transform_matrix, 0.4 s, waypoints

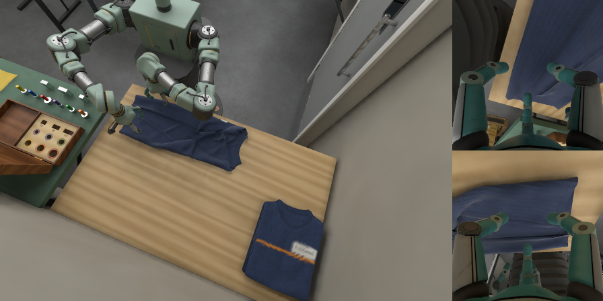R 498 14 900, -14 5 -99, -61 -79 5, 73, tips 0 -45 147, 38 22 146, -38 22 146. L 320 61 902, 1 -5 -100, 57 82 -3, 73, tips 0 45 147, 38 -22 147, -39 -22 147. Base. Camera 777 551 1822, -32 -8 -94, -36 93 4
right matrix: 0.782 -0.607 -0.139 0.498 -0.607 -0.793 0.047 0.014 -0.139 0.048 -0.989 0.900; gripper: 0.073; thumb: 0.000 -0.045 0.147; index: 0.038 0.022 0.146; middle: -0.038 0.022 0.146
left matrix: -0.824 0.566 0.008 0.320 0.565 0.824 -0.047 0.061 -0.034 -0.034 -0.999 0.902; gripper: 0.073; thumb: 0.000 0.045 0.147; index: 0.038 -0.022 0.147; middle: -0.039 -0.022 0.147
base: 0.000 0.000 0.000

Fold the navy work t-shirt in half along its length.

right matrix: 0.986 -0.162 -0.044 0.490 -0.167 -0.975 -0.148 -0.029 -0.019 0.153 -0.988 0.879; gripper: 0.071; thumb: 0.000 -0.044 0.147; index: 0.037 0.021 0.146; middle: -0.037 0.022 0.147
left matrix: -0.991 0.137 0.000 0.323 0.137 0.991 0.000 -0.056 0.000 0.000 -1.000 0.890; gripper: 0.071; thumb: 0.000 0.044 0.147; middle: -0.038 -0.022 0.147
